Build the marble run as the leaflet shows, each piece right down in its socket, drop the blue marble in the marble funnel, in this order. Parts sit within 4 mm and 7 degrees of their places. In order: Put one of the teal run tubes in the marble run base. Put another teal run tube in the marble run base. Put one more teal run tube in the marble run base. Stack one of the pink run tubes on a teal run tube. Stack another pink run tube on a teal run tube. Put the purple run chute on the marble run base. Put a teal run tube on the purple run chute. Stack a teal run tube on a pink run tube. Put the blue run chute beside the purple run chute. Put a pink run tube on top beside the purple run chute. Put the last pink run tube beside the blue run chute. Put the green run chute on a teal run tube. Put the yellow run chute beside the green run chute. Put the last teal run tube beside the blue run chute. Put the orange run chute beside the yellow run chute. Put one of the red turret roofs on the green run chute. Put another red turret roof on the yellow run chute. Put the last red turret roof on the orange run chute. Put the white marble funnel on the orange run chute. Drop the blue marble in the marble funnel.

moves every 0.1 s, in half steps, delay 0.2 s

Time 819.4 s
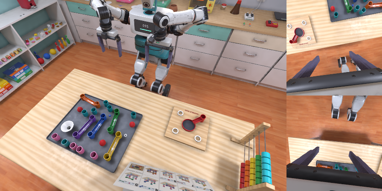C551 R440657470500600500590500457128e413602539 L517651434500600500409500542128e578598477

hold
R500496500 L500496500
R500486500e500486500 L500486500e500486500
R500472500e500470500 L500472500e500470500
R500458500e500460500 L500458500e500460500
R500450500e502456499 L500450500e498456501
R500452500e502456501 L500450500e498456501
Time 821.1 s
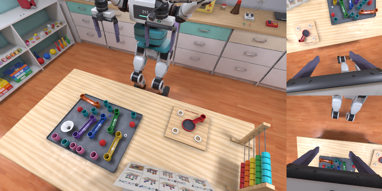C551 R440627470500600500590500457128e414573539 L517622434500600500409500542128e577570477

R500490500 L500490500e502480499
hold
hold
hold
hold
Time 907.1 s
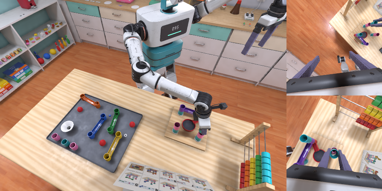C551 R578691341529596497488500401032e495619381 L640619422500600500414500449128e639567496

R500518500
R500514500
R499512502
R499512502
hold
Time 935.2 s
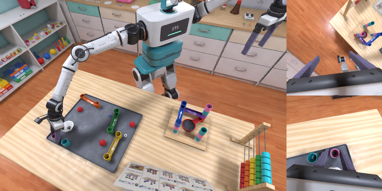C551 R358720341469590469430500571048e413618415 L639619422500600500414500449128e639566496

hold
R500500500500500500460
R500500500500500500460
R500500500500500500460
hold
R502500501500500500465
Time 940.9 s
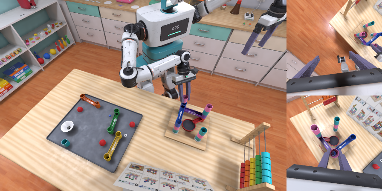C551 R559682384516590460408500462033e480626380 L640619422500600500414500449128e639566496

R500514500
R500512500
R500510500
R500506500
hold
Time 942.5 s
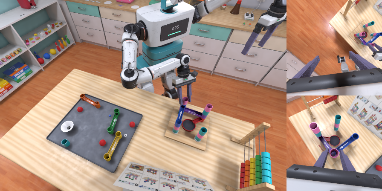C551 R559685384517590459408500462048e479628380 L639619422500600500414500449128e639566496

R434446484509510505500e440470498
R410474480511512505500e412484505
R399500476512514503493e396492515
R399522476514514504500
R401534477513514506500
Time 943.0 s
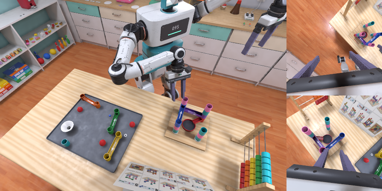C551 R540673380511593466405500470048e461620381 L639619422500600500414500449128e639566496

R402542478511514505500
R402544479510514503500
R403546482510514503500
R403546484510514503500
R402544488508516502500
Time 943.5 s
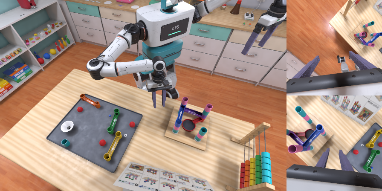C551 R513684374505597475402500483041e435621393 L639618422500600500414500449128e639566496

R401540492506516502500
R398536493506514502500
R398532493506514502500
R398530495506516502500
R395528496504516499500
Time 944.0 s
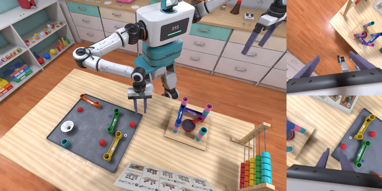C551 R485695371500598481400500497041e416616410 L639619422500600500414500449128e639566496

R395526496502514499500e460472570
R397528499502514501500e471478562
R397528497502516501500
R405530497502514501500
R424532496502512501500
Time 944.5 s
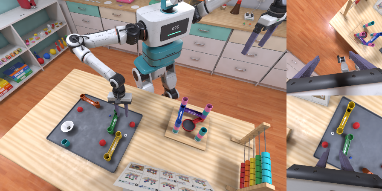C551 R456703371499599485401500511041e406608428 L639619422500600500414500449128e639566496

R451526497499508502500
R480512499499504502500
hold
hold
hold
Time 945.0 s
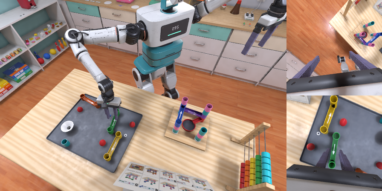C551 R445708370497599485402500518041e405606432 L639619422500600500414500449128e639566496

R501520498
R501544498
R501558498
R501558498
R500542500
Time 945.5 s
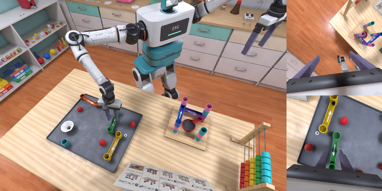C551 R445714370497599485402500518041e406607429 L639619422500600500414500449128e639566496

R500520500
R499506502
hold
hold
R501500498500500500460
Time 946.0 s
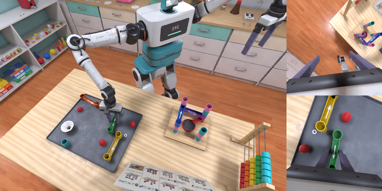C551 R445722370497599485402499518041e408610424 L639619422500600500414500449128e639566496

hold
hold
hold
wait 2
R500496500
R500472500
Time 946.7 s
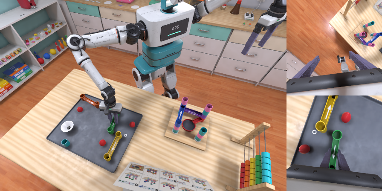C551 R445722370497599485402499518025e408610424 L639619422500600500414500449128e639566496

R502444501500498500500
R510420501498490499500e485484541
R522408496496480499500e487488540
R544412491496472499500e495496517
R568426487496468501500e503506490
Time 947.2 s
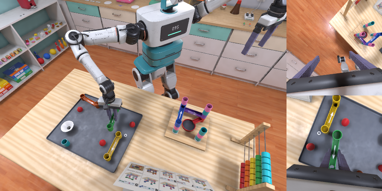C551 R448705369498599483400500510025e405606432 L639619422500600500414500449128e639566496

R587444484496466501500e512516464
R596460483496466499500e518524449
R602470482496464499500
R605476481496464499500
R605480481496466499500
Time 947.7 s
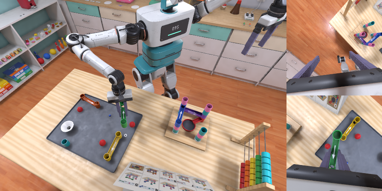C551 R468691365504598480402500481025e407609426 L640619422500600500414500449128e639566496

R605480481499466498500
R605480481499466498500
R604480483500466500500
R604480483500466500500
R604478483500466500500
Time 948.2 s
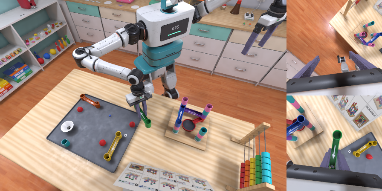C551 R500685360511598481415500447025e423618402 L639619422500600500414500449128e639566496

R603476480500464500500
R602478482502464501500
R602480482503466503500
R602482482501466502500e599498457
R602488482501466502500e599490465
